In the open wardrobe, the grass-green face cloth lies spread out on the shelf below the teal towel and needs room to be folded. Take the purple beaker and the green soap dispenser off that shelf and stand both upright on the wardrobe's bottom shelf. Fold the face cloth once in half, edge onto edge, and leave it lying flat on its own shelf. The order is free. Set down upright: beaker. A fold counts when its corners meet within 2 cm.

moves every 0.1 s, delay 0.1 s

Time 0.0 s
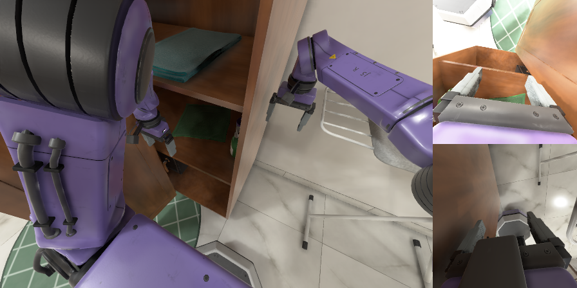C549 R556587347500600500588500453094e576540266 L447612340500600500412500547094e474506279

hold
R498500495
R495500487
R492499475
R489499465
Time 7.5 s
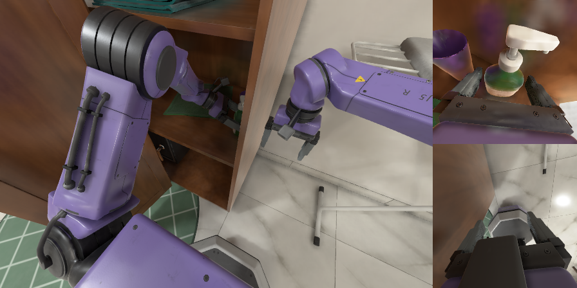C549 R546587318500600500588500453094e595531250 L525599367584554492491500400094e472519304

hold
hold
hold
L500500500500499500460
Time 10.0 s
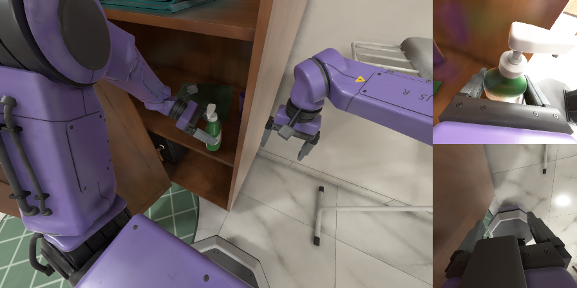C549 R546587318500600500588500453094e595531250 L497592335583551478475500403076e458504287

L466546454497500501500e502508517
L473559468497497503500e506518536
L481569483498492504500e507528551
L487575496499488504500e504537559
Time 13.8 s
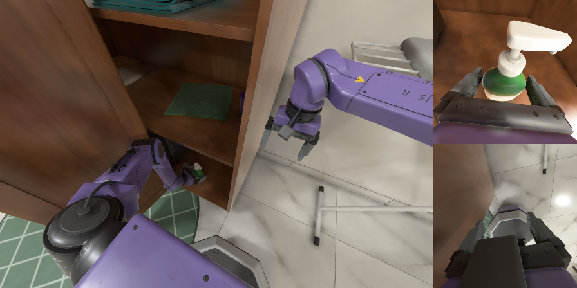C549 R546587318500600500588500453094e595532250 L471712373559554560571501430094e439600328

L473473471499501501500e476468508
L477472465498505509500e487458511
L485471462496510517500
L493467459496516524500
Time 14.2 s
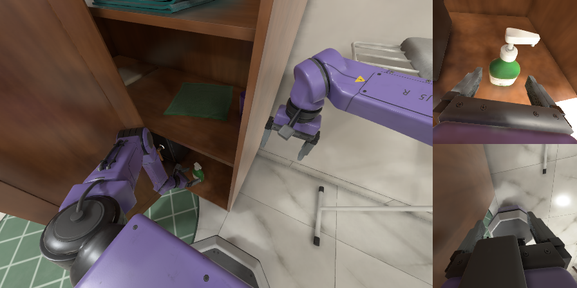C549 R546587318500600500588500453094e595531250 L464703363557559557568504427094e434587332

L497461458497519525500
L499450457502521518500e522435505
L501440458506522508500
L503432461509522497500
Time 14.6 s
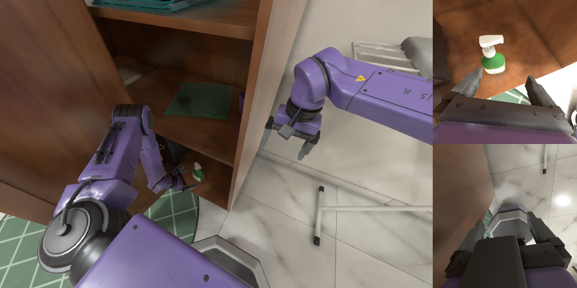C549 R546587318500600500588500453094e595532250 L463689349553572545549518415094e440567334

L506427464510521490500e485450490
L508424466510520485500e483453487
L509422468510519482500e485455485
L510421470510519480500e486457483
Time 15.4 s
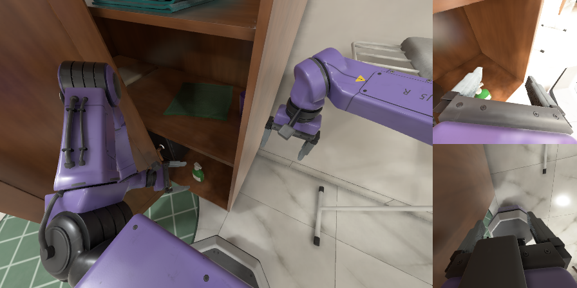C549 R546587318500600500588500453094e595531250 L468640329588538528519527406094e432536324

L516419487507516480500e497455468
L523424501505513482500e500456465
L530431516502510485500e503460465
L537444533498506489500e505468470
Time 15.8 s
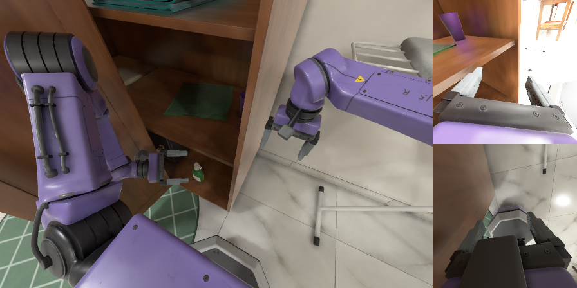C549 R546587318500600500588500453094e595531250 L473618327596520517511530405094e432525316

L542455546495502493500e508477477
L544466555493499497500e510486487
L545472560492497498500e512493495
L545477563491496499500e515498502
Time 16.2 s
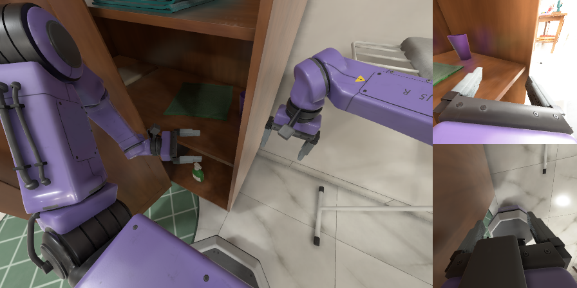C549 R546587318500600500588500453094e595531250 L488602343598514513510523403094e435516307

L546480564491495499500e517503507
L546482565491495499500e519507511
L546483565492494499500e521509513
L546484565492493499500e524512515
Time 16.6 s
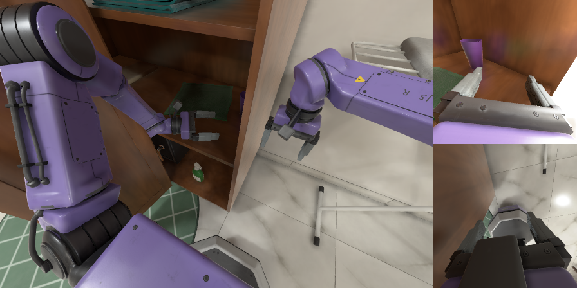C549 R546587318500600500588500453094e595531250 L503596363598514516515513402094e441518310

L547485564492493499500e526514516
L545486561492493498500e526516516
L542487556493493498500e525517515
L533489545494494498500e521515512
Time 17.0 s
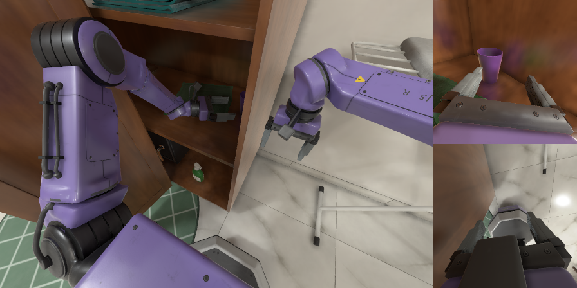C549 R546587318500600500588500453094e595531250 L517592383597514522521504402094e449523316

L525492532496495499500
L515495519
hold
hold
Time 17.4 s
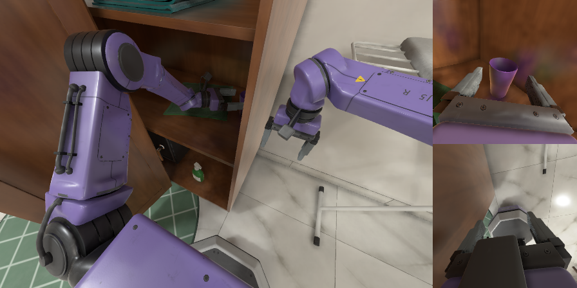C549 R546587318500600500588500453094e595531250 L524590391596514525525500403094e453526318

hold
hold
L508503502
L516507505
L525510507
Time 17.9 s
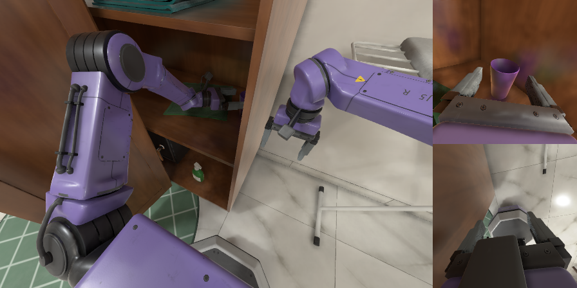C549 R546587318500600500588500453094e595531250 L525590392596514525525500403094e454527318

L528512508
L531512508
L530512508
L527510508500500500500e520516506
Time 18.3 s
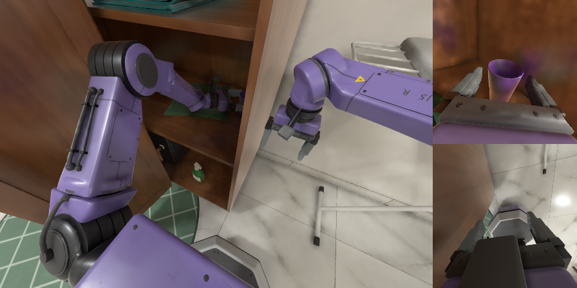C549 R546587318500600500588500453094e595531250 L534594394596514525525500403094e460532321

L522509506
L514505504
hold
hold
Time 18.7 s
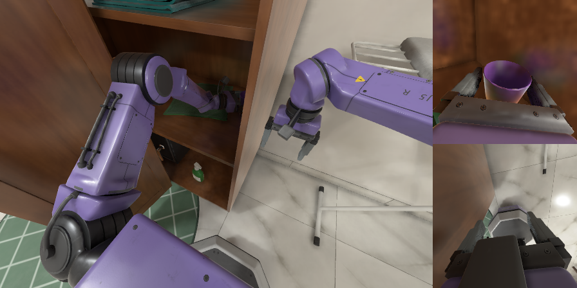C549 R546587318500600500588500453094e595531250 L541596396596514525525500403094e464535322

L500500500
hold
hold
L500500500500500500495
hold
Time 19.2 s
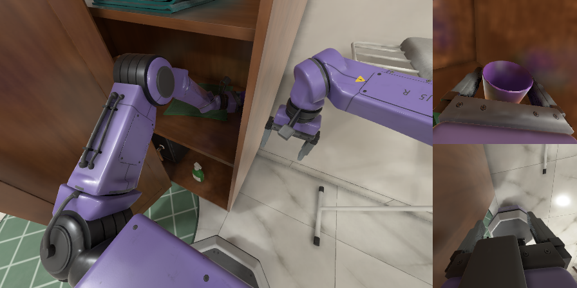C549 R546587318500600500588500453094e595531250 L541597396596514525525500403089e464535322

L500500500500500500495
hold
L500500500500500500495
hold
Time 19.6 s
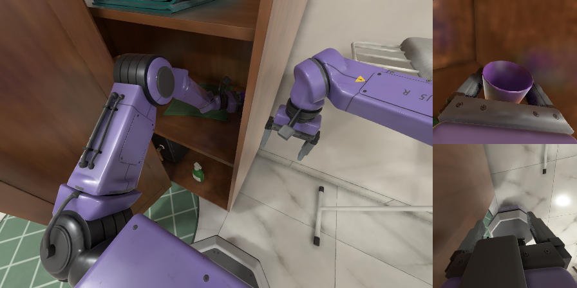C549 R546587318500600500588500453094e595531250 L541597396596514525525500403079e464535322

L500500500500500500495
hold
L500499500500500500495
hold
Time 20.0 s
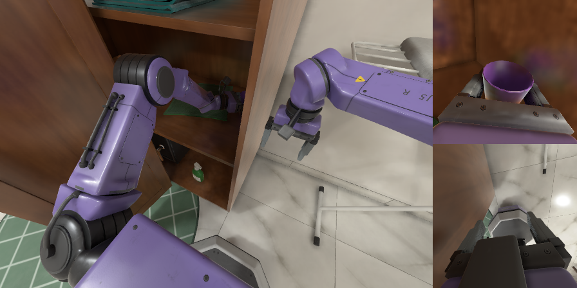C549 R546587318500600500588500453094e595531250 L541597396596514525525500403073e464535322

L500499500500500500495
hold
L500500500500500500504
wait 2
L492492497
L484483492500501500500
L472476479500503500500
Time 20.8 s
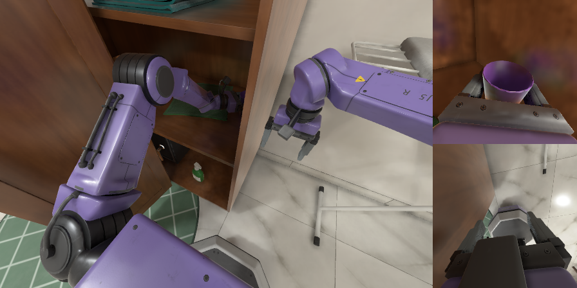C550 R546587318500600500588500453094e595531250 L539595395596514525525500403073e463533321

L464475463500506500500e473466481
L460480448500509500500e469464477
L458486437500512500500e468466474
L460491430500513499500e468470474
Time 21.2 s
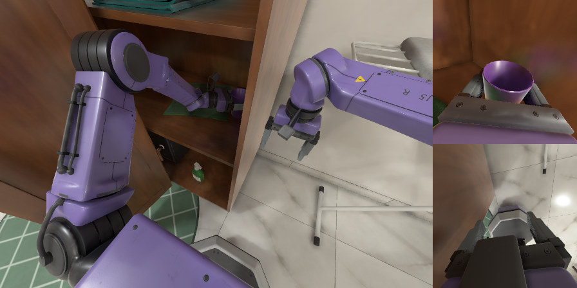C549 R546587318500600500588500453094e595532250 L527588382597515518518500402073e453522315

L461495427500514499500e469474474
L462498426500514499500e471477474
L462500426500514499500e473480474
L463502425500513499500e476482474
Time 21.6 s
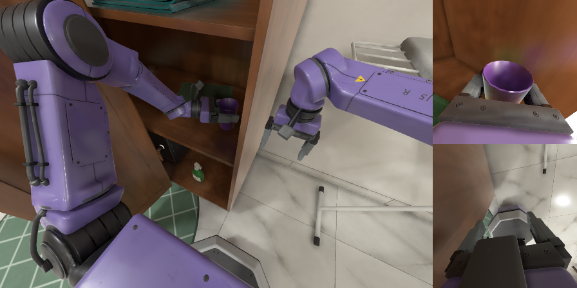C549 R546587318500600500588500453094e595531250 L516587362599514506506500400073e446516308

L463504425499513499500e479485475
L464508426499513499500e482488479
L464514427498512500500e486493485
L467527433498511500500e492501501
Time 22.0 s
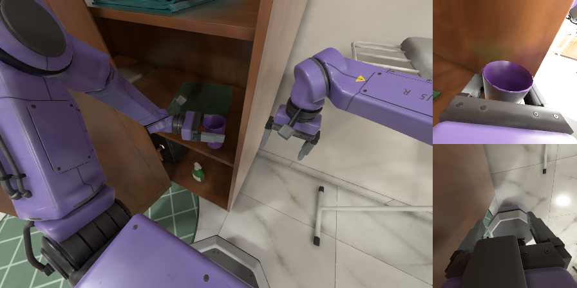C549 R546587318500600500588500453094e595531250 L503589335599513492492500400073e437510299

L470540440498510500500e498511518
L477555452e503526538
L484566464500504501500e506540552
L492573478501500502500e507553558
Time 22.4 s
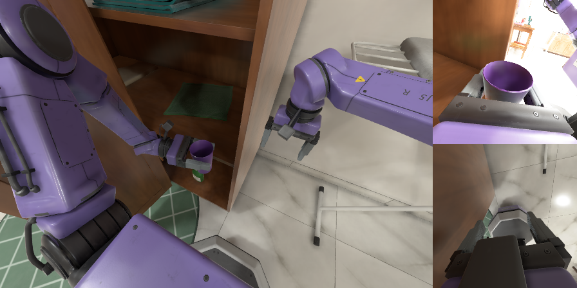C549 R546587318500600500588500453094e595531250 L494604319598512484484498401073e437516308

L499577491501497502500e505563558
L507577505501493503500e503568551
L512576517501491503500e501570542
L516573527501489503500e503568534
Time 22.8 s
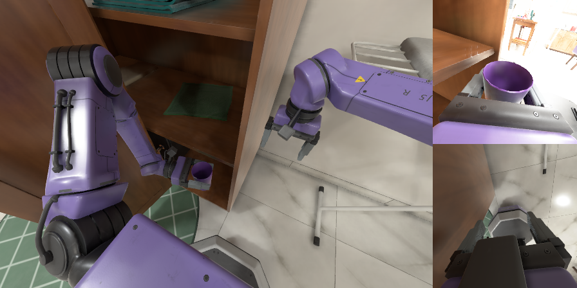C549 R546587318500600500588500453094e595532250 L496629318598514489489499401073e438537325

L518571534501488503500e503568526
L519569538501487502500e503566520
L519569540500485502500e504566514
Re500502500 L517568542500484502500e505567509
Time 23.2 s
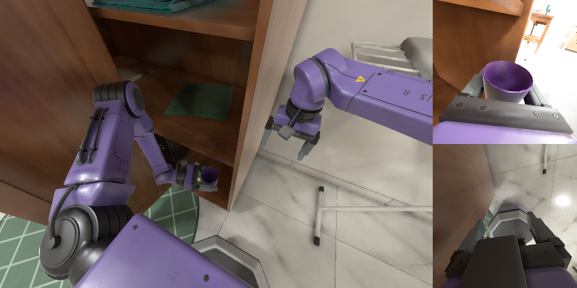C549 R546587318500600500588500453094e595531250 L502651329599515502502500400073e439559333

Re501502500 L514568543500482501500e506567504
L511568544500481500500e507568499
L509569543500480500500
L507569542500479499500
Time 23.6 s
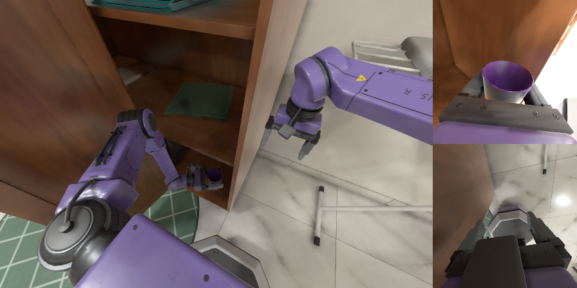C549 R546587318500600500588500453094e595532250 L506673343597515521521500402073e441582334

L505569541500479499500
L502568537500481500500e514570475
L501565531500484500500e518566469
L500554522500489500500
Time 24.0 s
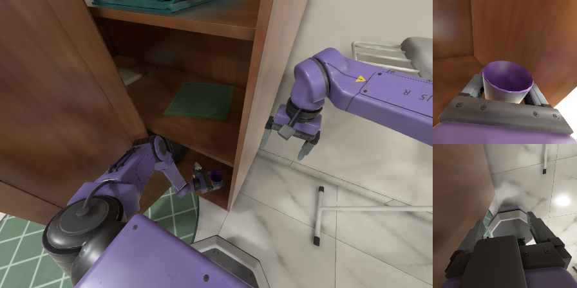C549 R546587318500600500588500453094e595532250 L507696355591514540540500409073e444605326

L501542513500493500500
L501530506
L502522502
L502514501
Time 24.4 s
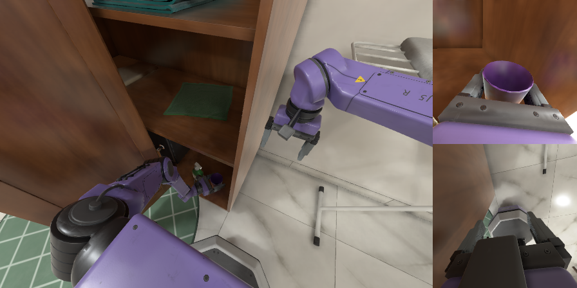C549 R546587318500600500588500453094e595532250 L507708358588514545546500411073e448618317

hold
hold
hold
hold
L500501500500500500521
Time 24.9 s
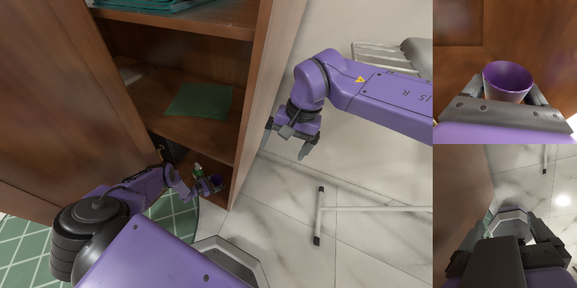C549 R546587318500600500588500453094e595532250 L507710358588514546546500411073e449621316

hold
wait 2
L501499500
hold
hold
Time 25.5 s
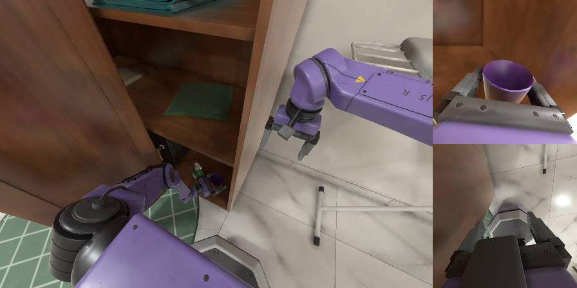C549 R546587318500600500588500453094e595532250 L507710358588514546546500411094e449621315

L500499500
L498499499
L490498495
L480497490
L467495483
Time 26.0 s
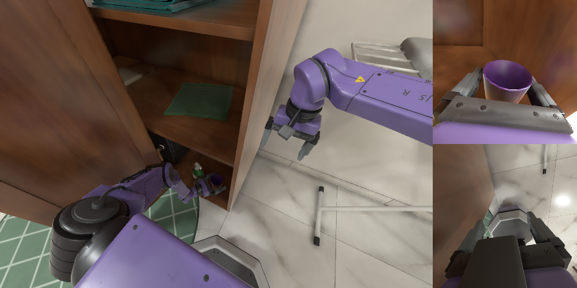C549 R546587318500600500588500453094e595532250 L505710357588514546546500411094e447620316

L458494478500500501500
L452492472498502503500e472479514
L452490469495504507500
L460486469489506514500
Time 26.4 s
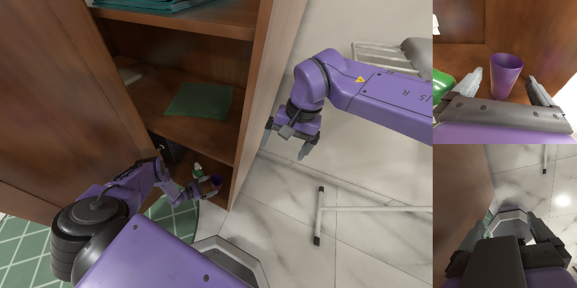C549 R546587318500600500588500453094e595532250 L490707349588518544545500411094e438614321

L471481471484508521500
L481471475479507525500e506417536
L484461478477505526500e515406531
L481448482476499524500e517400522
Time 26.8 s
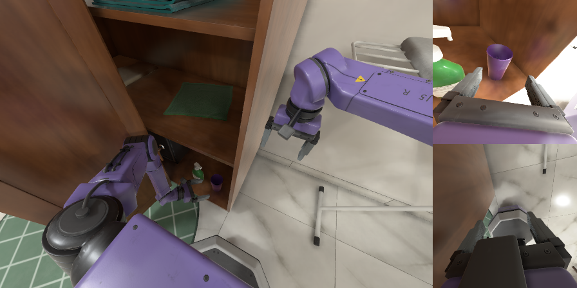C549 R546587318500600500588500453094e595532250 L483700340583546532540492409094e437591331

Re500499500 L477439484476495520500e515398511
L473434485478491516500e511401499
L471432487480490513500e509405488
L469431488482489511500e510409479
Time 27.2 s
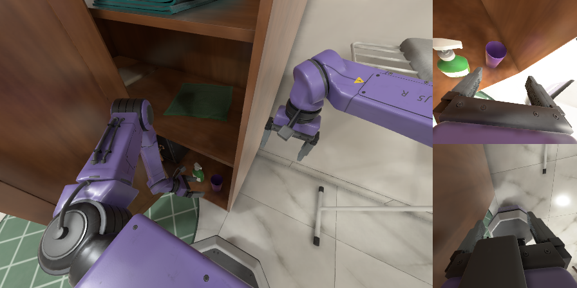C549 R546587318500600500588500453094e595532250 L475679335569569523549478416094e441559333

L469430490484489509500e512412470
L469430494487490509500e516416461
L470430498489492508500e521422453
L473429504491494509500e529428445
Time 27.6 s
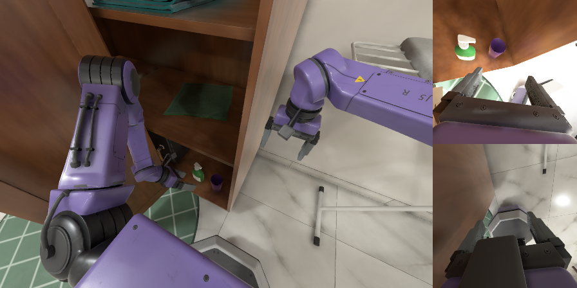C549 R546587318500600500588500453094e595532250 L465657332560578518560471426094e446531322

L476428509492497509500e535436440
L479427514495499509500e540445435
L482426516498501509500e541456433
L487424516501502509500e539465431
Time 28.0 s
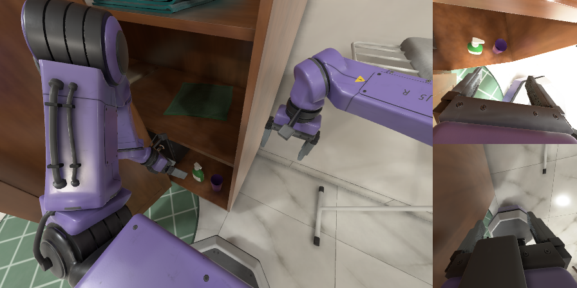C549 R546587318500600500588500453094e595532250 L458634335552584514565472429094e457512303

L493424518505503508500e534472432
L504429526510505506500e526480441
L516438536514506503500e517488454
L531451547517508499500e509494473
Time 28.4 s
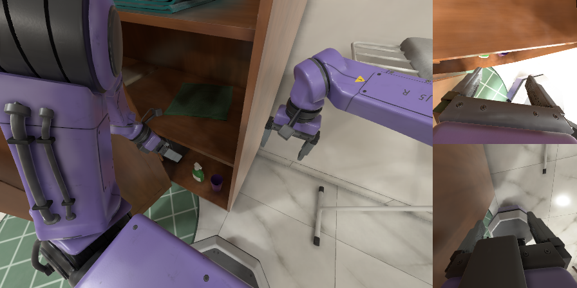C549 R546587318500600500588500453094e595532250 L458611342546587519563483424094e466505283

L544464553518508496500e503498490
L554477554518507493500e499501504
L560486553518504491500e498503512
L564492550516502490500e499505518
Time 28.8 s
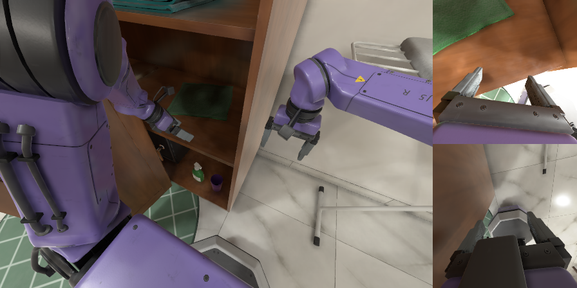C549 R546587318500600500588500453094e595532250 L473602359553579531556494418094e467505282

L566495547515499489500e502507520
L564497542512498489500e504509521
L559498537510496489500e507510520
L547498529507496491500e507509516
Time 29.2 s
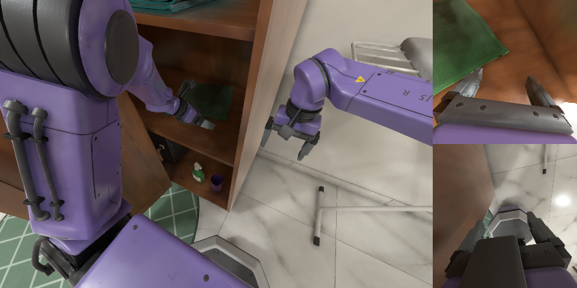C549 R546587318500600500588500453094e595532250 L494601373561568542557500418094e469507288

L534498521505497494500
L519499512503498496500
hold
hold
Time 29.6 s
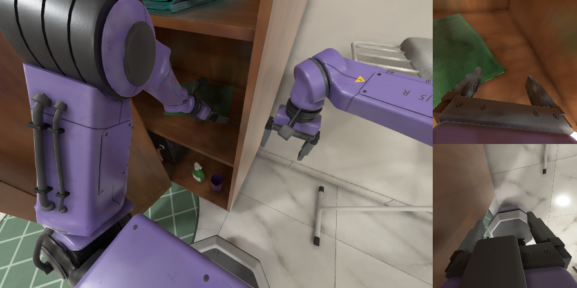C549 R546587318500600500588500453094e595532250 L502600378563562546559500419094e470509291

hold
hold
L506504506501500500460
L512509511501500500460
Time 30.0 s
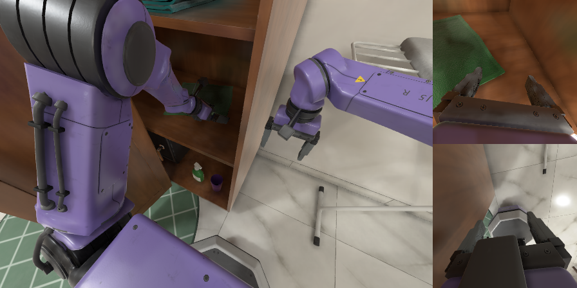C549 R546587318500600500588500453094e595532250 L503601378563562546559500419077e470509292

L518514516500499500460
L520518517500499500477e513515518
L517520515e513516517
L513521512
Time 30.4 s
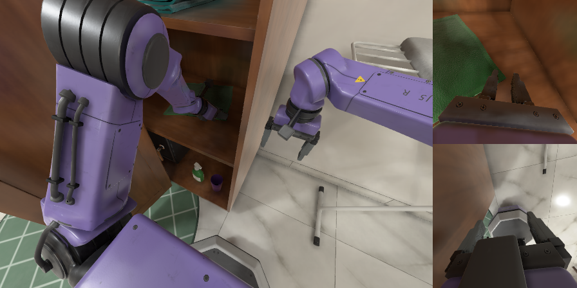C549 R546587318500600500588500453094e595532250 L508605383563562547560500420030e472512296

L508520508
L505517505
L502512502
hold
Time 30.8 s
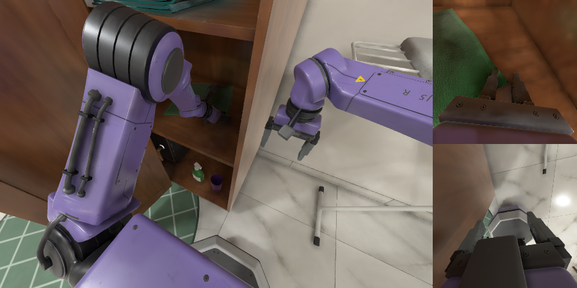C549 R546587319500600500588500453094e595532250 L511611386563561547560500420030e475517301

hold
hold
L501506500499499500493
hold
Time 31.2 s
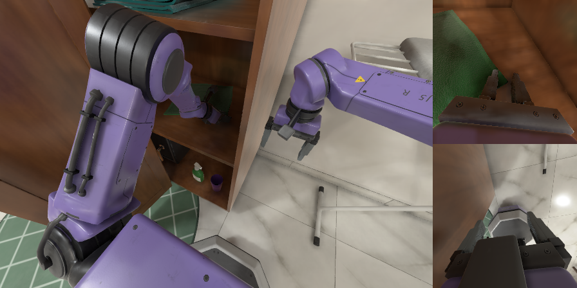C549 R546587319500600500588500453094e595532251 L511611386563561548560501420024e475517302

L501506499499500500493
hold
L501506499498501501493
hold
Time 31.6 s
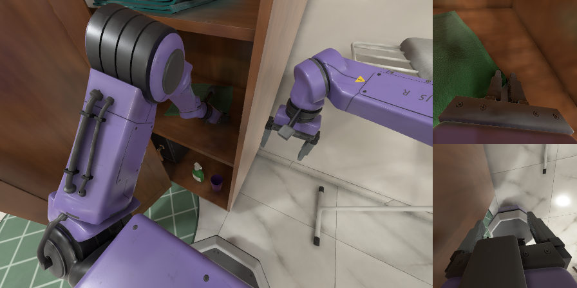C549 R546587319500600500588500453094e595532250 L511611386563560549560501420011e475517302

L501506499498500501496
hold
L501506498498500500497
hold
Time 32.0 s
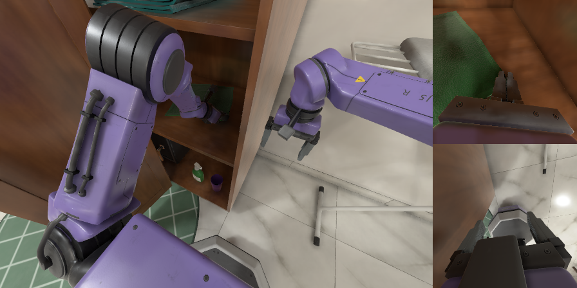C549 R547587319500600500588500453094e595532251 L511611386563561549561501420003e475517302

hold
hold
L504501494
L505498488498501501504
L506496481498502502500
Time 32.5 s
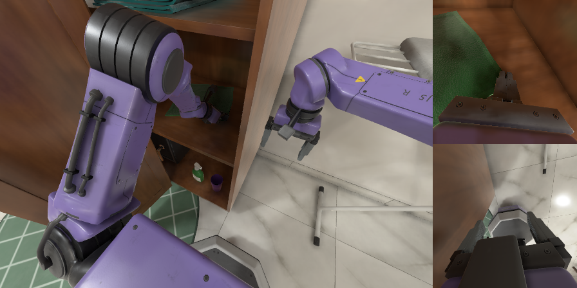C549 R547587318500600500588500453094e595532250 L511611386563561548560500420003e475517300

L504495476498504502500e504490482
L502495472498505503500
L500498470498505503500
L498500469497506504500
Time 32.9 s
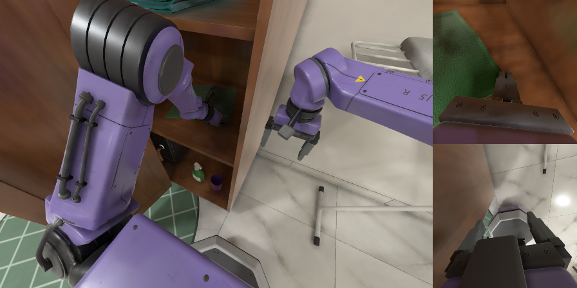C549 R546587318500600500588500453094e595532250 L512609378563564545557500418003e476514294

L498500469497506504500e494489484
L498500468497506504500e489488486
L498501469497506504500e489488486
L498501471498506504500e493491487
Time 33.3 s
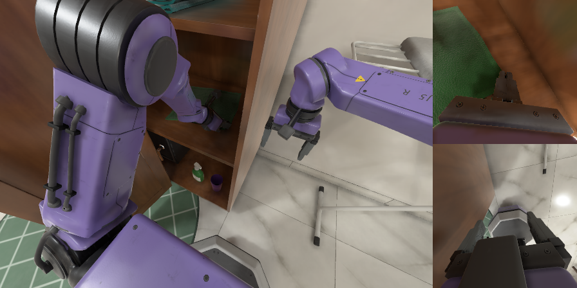C549 R546587318500600500588500453094e595532250 L512609368563568539552501415003e474510289

L498501476498505503500e497494488
L499501484
hold
L500500497
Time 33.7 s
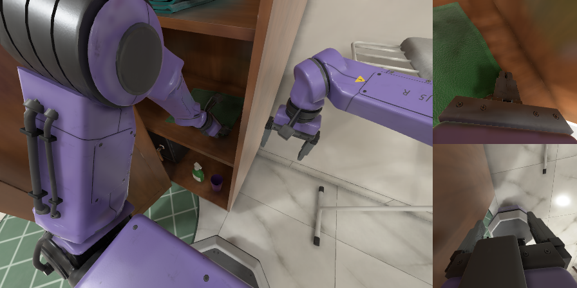C549 R546587318500600500588500453094e595532250 L511610361562570535548500412003e473508286

hold
hold
L500500500500500500527
hold
hold
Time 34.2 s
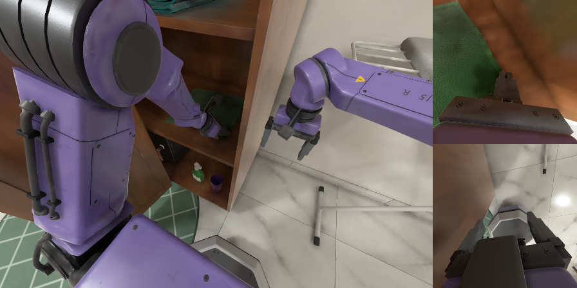C549 R546587318500600500588500453094e595532250 L511610360562570534548500412028e473508286

hold
L500498500
L500490499
L501479500
L499468505500500499500e494491482
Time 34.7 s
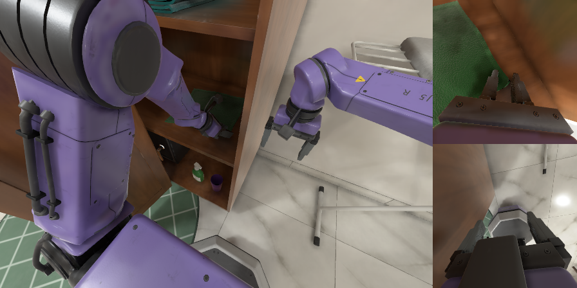C550 R546587318500600500588500453094e595532250 L511608360562570534548500412030e472507284

L496462514500498498500
L488467532501494497500
L479476549501490496500
L470488562502486496500e491508530
